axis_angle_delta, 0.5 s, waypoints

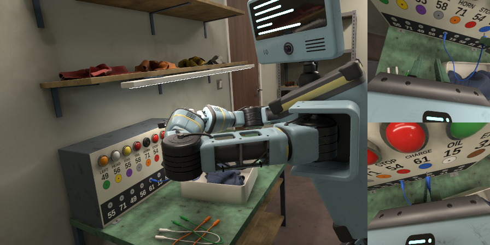R 703 9 169, 58 1 -81, -1 -100 -1, 11. L 586 197 208, 57 0 -82, 0 -100 0, 30. Base. Camera -35 953 560, 56 -80 -20, -83 -55 -10

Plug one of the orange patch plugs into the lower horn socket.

right position: 1.3 0.0 0.0; rotation: 0.42 -0.87 -0.24 0.1; gripper: 0.0
left position: 0.0 0.0 0.0
base: 0.0 0.0 0.0
